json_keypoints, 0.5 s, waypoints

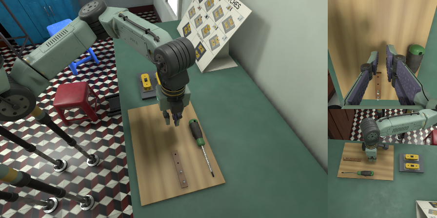R 700 -64 82, -1 0 -100, 99 14 -1, 15. Camera 650 -358 552, 5 58 -81, 99 -11 -2
{"arm": {"points": [701.0, -63.6, 202.3, 682.7, -66.4, 82.4, 717.3, -61.4, 82.1]}}

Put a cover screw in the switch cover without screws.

{"arm": {"points": [708.3, -200.1, 193.9, 690.9, -204.2, 73.9, 725.2, -197.2, 73.8]}}
